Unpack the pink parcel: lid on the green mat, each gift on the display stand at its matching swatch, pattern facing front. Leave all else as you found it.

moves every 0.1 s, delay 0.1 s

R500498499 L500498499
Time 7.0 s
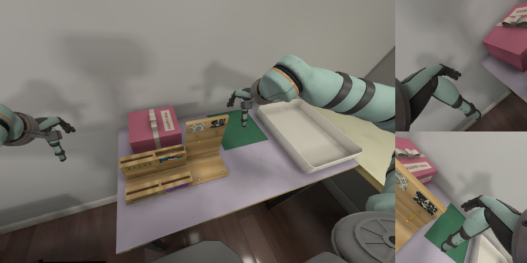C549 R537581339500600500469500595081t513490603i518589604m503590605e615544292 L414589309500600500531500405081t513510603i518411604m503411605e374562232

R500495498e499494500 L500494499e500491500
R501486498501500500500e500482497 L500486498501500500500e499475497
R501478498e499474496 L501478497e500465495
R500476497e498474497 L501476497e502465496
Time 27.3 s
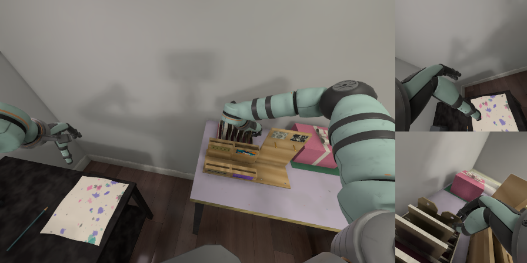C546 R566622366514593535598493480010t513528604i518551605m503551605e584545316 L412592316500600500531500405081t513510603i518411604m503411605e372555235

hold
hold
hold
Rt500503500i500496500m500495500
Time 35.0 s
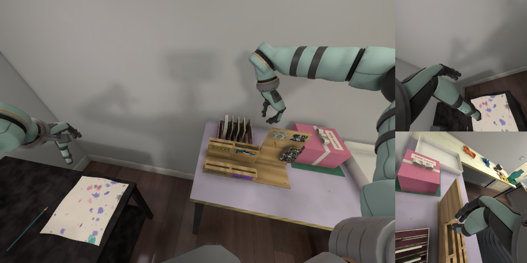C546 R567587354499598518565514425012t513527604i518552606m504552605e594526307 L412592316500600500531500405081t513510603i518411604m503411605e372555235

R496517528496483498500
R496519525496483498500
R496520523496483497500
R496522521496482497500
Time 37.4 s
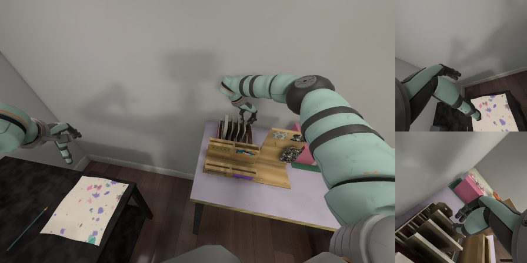C546 R562616379506600499598493482012t513527604i518552606m504552605e566545321 L412592316500600500531500405081t513510603i518411604m503411605e372555235

R500511498
R500508498
R501504499
hold
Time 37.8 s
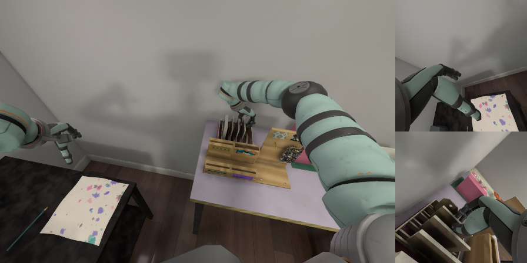C546 R562621379507600499598493483012t513527604i518552606m504552605e565549321 L412592316500600500531500405081t513510603i518411604m503411605e372555235

hold
hold
Rt500504501i500494500m500495500
hold
Rt500504500i500493500m500495500
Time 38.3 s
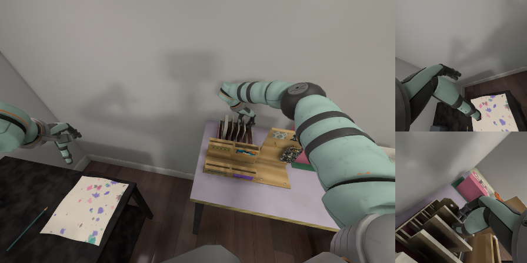C546 R562622379507600499598493483009t513528605i518549606m504550605e565549322 L412592316500600500531500405081t513510603i518411604m503411605e372555235

Rt500506500i500494500m500495500
Rt500506500m500495500
Rt500503499m500499499
Rt501507497i499494497m500499498
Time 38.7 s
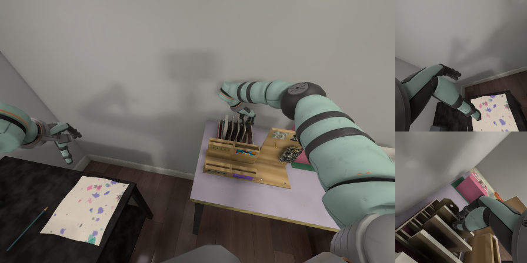C546 R562622379507600499598493483001t513531606i518545606m504545606e565549322 L412592316500600500531500405081t513510603i518411604m503411605e372555235

Rt501512495i499492497m500498498
R500495498t502515494i499492496
R500487498i499493497m500498499
R501477499500501500500t502514495
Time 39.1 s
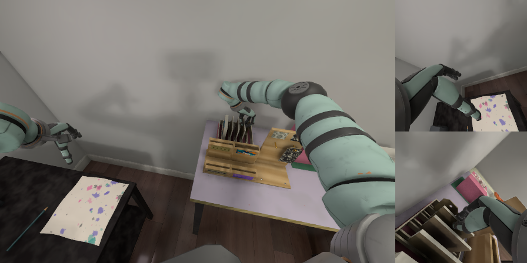C546 R562621379507600499598493483000t513531605i518543606m504544604e565549321 L412592315500600500531500405081t513510603i518411604m503411605e372555235

R501470498
R499463495500505500500
R499457492501511500500
R497459487501514499500
